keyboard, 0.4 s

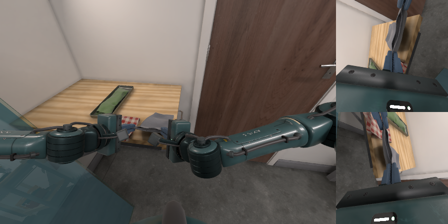R -12 332 318, -41 45 79, 8 -85 53, 3. L -132 332 336, 40 51 76, -8 85 -53, 3. Base. Head 2 38. Camera 1261, 0 61 79, 100 0 0

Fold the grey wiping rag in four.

R> a1 r41 s4 k11 j2 L> a1 r41 s4 k11 j2
